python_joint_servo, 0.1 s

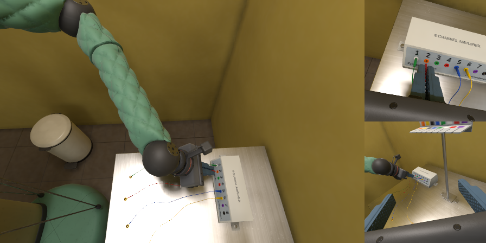R joints 3 5 20 129 66 -86 137, 642 -265 293, 62 72 -30, 76 -65 1, 110. L joints 52 38 -80 102 -164 66 76, 819 126 55, 67 0 -74, 0 -100 0, 3. Torso joints 830. Camera 716 -12 625, 4 49 -87, 100 -6 1
right.servo_j([0.054, 0.081, 0.349, 2.250, 1.148, -1.497, 2.397])
right.gripper.move(0.110)
left.servo_j([0.900, 0.670, -1.404, 1.778, -2.856, 1.152, 1.319])
left.gripper.move(0.003)
torso.move(0.830)

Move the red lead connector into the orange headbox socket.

left.servo_j([0.899, 0.666, -1.403, 1.767, -2.856, 1.146, 1.317])
left.gripper.move(0.000)
